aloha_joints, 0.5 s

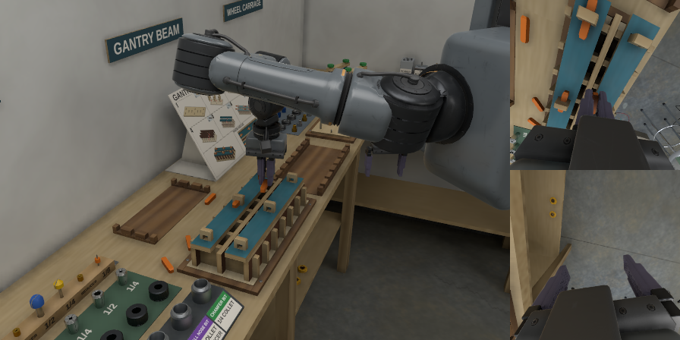R joints 21 3 -16 87 28 -109 13, 533 -196 854, 0 0 -100, -43 -90 0, 94. L joints 106 50 -116 112 -74 4 111, 449 274 983, 0 0 -100, -63 -78 -1, 11. Torso joints 450. Base. Camera -483 755 1551, 80 -39 -46, -44 -90 -1
[1.851, 0.869, -2.023, 1.947, -1.287, 0.075, 1.938, 0.11, 0.374, 0.055, -0.286, 1.512, 0.497, -1.897, 0.223, 1.00, 0.450, 0.000, 0.000, 0.000]

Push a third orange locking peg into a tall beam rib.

[1.783, 0.838, -2.035, 2.013, -1.235, -0.004, 1.839, 0.00, 0.374, 0.055, -0.286, 1.512, 0.497, -1.896, 0.223, 1.00, 0.450, 0.000, 0.000, -0.001]
